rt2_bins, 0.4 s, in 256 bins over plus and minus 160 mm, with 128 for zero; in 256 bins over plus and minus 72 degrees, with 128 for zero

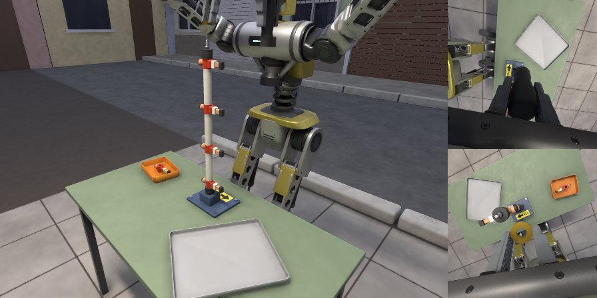R 307 -48 1242, 23 -4 -97, -17 -99 0, 30. L 357 213 1236, 0 0 -100, 100 -5 0, 31. Base. Camera 894 635 1224, -63 -66 -41, -72 69 1

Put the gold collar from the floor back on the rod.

0 128 129 128 128 128 128 198 128 128 128 128 128 128 207 140 128 125
